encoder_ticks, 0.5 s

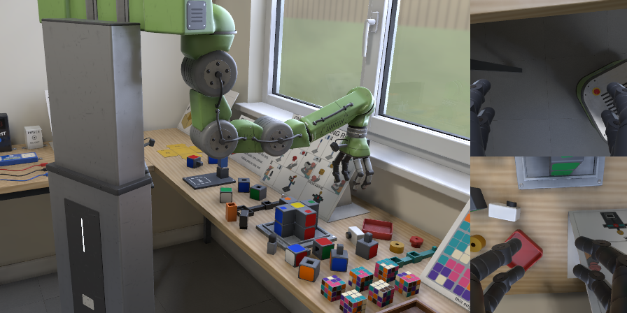R joints 29 5 67 38 123 145 30, 504 -430 157, 0 1 -100, 44 90 1, 60, tips 18 -38 147, 18 38 146, -18 37 146, -18 -38 146. L joints 38 -23 4 134 148 129 159, 314 306 44, 29 -8 -95, -49 -87 -8, 126, tips 18 74 147, 18 -74 147, -18 -74 147, -18 74 147. Torso joints 671. Base. Camera -837 -938 680, 78 55 -31, 59 -81 3
2378,2109,2812,2484,3444,3696,2384,60,18,-38,147,18,38,146,-18,37,146,-18,-38,146,2485,1783,2092,3567,3727,3520,3859,126,18,74,147,18,-74,147,-18,-74,147,-18,74,147,671,0,0,2048

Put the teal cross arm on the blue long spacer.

2518,2190,2682,2476,3527,3580,2328,60,18,-38,147,18,39,146,-18,38,146,-18,-38,146,2485,1783,2091,3567,3726,3520,3859,126,18,74,147,18,-74,147,-18,-74,147,-18,74,147,671,0,0,2048
